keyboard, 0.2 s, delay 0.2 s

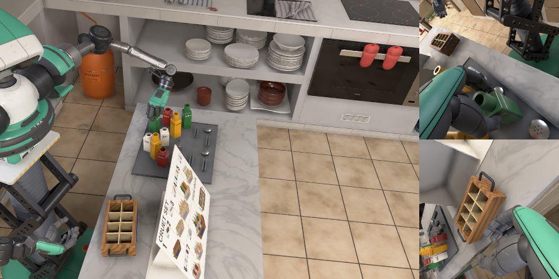R -362 1093 782, 30 7 95, 63 74 -26, 30, tips 15 24 125, 21 70 125, 4 69 125, -12 70 122, -28 72 109. L -154 1131 1438, -1 100 0, 45 0 89, 32, tips 15 -23 124, 24 -70 125, 6 -70 125, -10 -40 60, -21 -40 54. Base. Camera 1232, 6 66 75, 100 -9 0

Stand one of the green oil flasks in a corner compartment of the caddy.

L> r41 s3 q5 x15
